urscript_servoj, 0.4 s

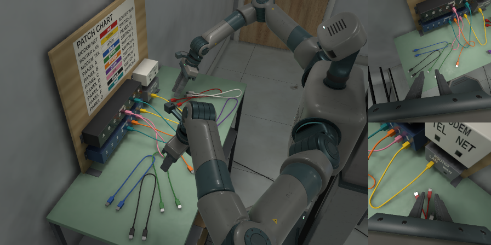R joints 106 49 -122 105 -95 45 -156, 677 -257 55, 35 24 -91, 56 -83 0, 31. L joints 129 73 -104 135 -82 83 -133, 473 336 259, 35 -10 -93, -26 -96 1, 36. Torso joints 633. Base. Camera 211 977 1054, 24 -70 -67, -94 -34 2
servoj([1.8461, 0.8600, -2.1295, 1.8321, -1.6631, 0.7768, -2.7275]) # right
rq_move(193) # right
servoj([2.2479, 1.2768, -1.8230, 2.3517, -1.4262, 1.4519, -2.3298]) # left
rq_move(183) # left
set_torso([0.633])
set_base([0.000, 0.000, 0.0000])

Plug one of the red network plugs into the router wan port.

servoj([1.7890, 0.8330, -2.1495, 1.8023, -1.7167, 0.7220, -2.6983]) # right
